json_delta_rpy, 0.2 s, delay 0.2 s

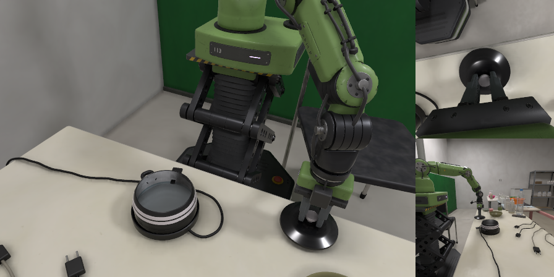R 389 319 621, 0 0 -100, 0 100 0, 25. Camera 838 277 1116, -73 -33 -60, -42 91 2

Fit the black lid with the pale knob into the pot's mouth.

{"arm": {"position": {"x": 9.6, "y": -32.0, "z": 32.2}, "grip": 0.00}}
